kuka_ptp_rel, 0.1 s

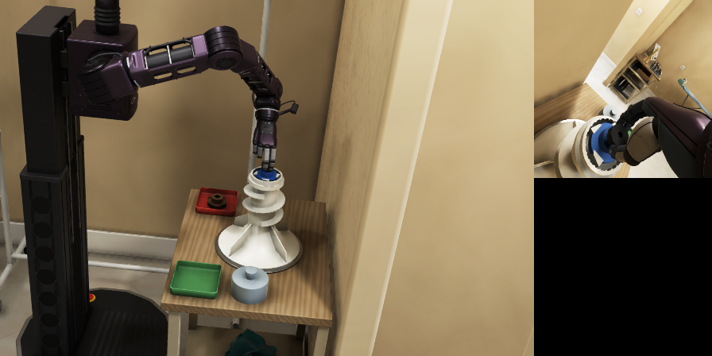R joints 114 -2 -141 85 -70 80 -25, 501 -63 282, -1 0 -100, 6 -100 0, 27, tips 12 20 104, 20 59 105, 5 59 105, -8 34 48, -18 34 44. Torso joints 726. Base. Camera 472 -1764 1208, 2 87 -50, 99 4 10

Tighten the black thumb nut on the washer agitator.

PTP_REL {A1 1.28, A2 2.11, A3 0.59, A4 6.23, A5 -8.33, A6 -3.40, A7 -3.54}
GRIP(31.0)
SET_thumb({thumb_x -0.1, thumb_y -2.0, thumb_z 0.0})
SET_index({index_x 0.1, index_y 2.4, index_z 0.1})
SET_middle({middle_x 0.0, middle_y 2.3, middle_z 0.1})
